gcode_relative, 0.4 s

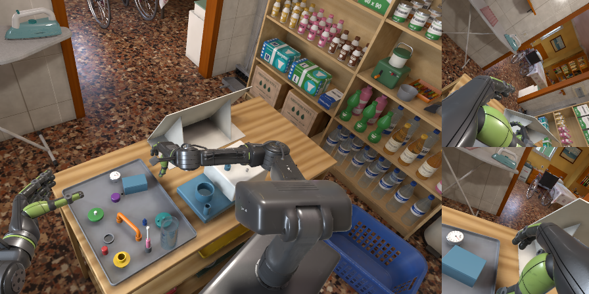R 576 -205 143, 27 10 -96, 88 -44 20, 73, tips 15 3 125, 24 91 125, 6 91 125, -10 40 66, -21 39 60. L 483 162 432, 7 -100 0, -97 -7 25, 96, tips 15 12 123, 21 -106 124, 4 -106 125, -13 -107 122, -28 -104 102. Base. Camera -7 330 1060, 38 -60 -71, -75 -65 15

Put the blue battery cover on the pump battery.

T1 G91 G1 X26.8 Y51.3 Z-44.3 A9.5 B5.4 C0.3 S73.3
T2 G91 G1 X0.0 Y0.4 Z0.0
